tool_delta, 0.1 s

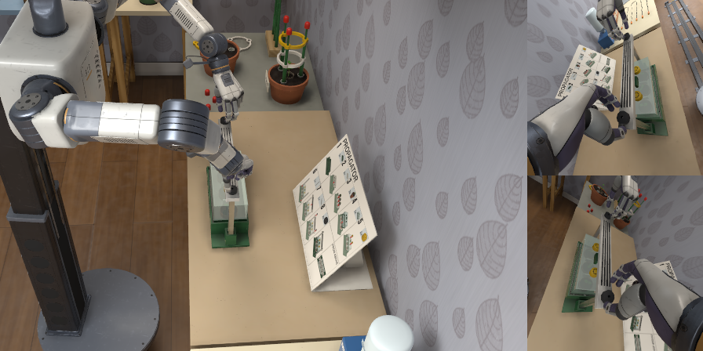R -11 1239 1200, 1 100 1, 29 -1 96, 39, tips 15 20 124, 24 74 125, 6 74 125, -10 40 66, -21 39 59. L -45 1239 1511, 0 100 0, -55 0 84, 39, tips 15 -20 124, 24 -74 125, 6 -73 125, -10 -40 66, -21 -39 59. Camera 2295, 5 71 70, 100 -7 0

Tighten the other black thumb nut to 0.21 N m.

R499499500500501494501t500500500i500500501m500501499r500500499l500500500 L501499500500500493501t500500500i500500500m500500500r500500500l501500499
